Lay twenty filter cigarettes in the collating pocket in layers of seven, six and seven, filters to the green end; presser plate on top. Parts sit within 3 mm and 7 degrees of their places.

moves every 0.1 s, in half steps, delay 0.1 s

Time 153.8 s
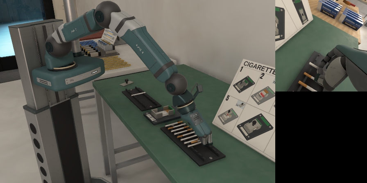C523 R556639453518593533538525411000t518537606i519553608m506544569e477530501

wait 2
R499494504498496502500
R496488511497490505500
R493486519495482509500
R492486526494474513500
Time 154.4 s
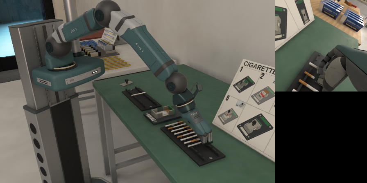C523 R556638454515593533540525412000t518537606i519553608m506544569e477529501

R488488537493462518500
R486488547491452520500
R484488558492442524500
R479490567491432528500
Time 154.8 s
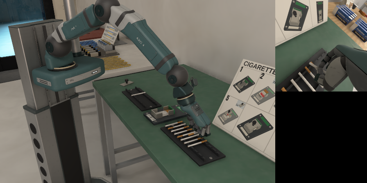C523 R552636461495595529560526425000t518537606i519553608m506544569e476525505

R478492573491424528500
R475494578493418528500
R474496580493414528500
R472498580494414525500
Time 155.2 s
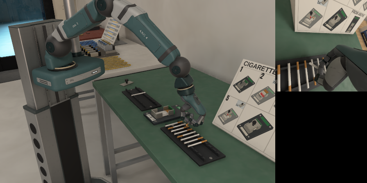C523 R546634476464593510586537465000t518537606i519553608m506544569e478520511

R470498583496414525500
R470498583498412525500
R468500581500410522500
R466502581502410520500
